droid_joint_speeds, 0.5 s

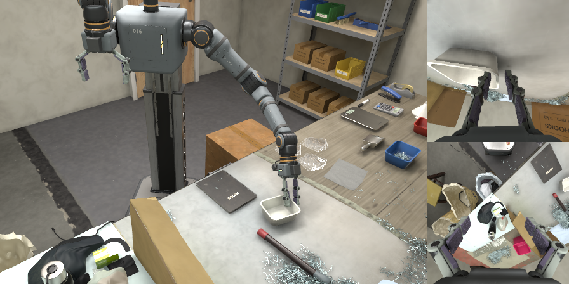R joints 112 -21 3 8 -113 22, 607 4 531, 0 0 -100, 0 100 0, 106. L joints 1 50 63 59 -38 7, 511 618 46, 57 16 -81, -48 86 -17, 30. Torso joints 754. Camera 1469 377 930, -83 -6 -56, -9 100 3

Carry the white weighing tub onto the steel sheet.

[-0.01, 0.00, 0.02, 0.00, -0.01, 0.00, 0.00, 0.03, -0.02, -0.03, 0.00, -0.01, -0.03, 1.00, 0.000]
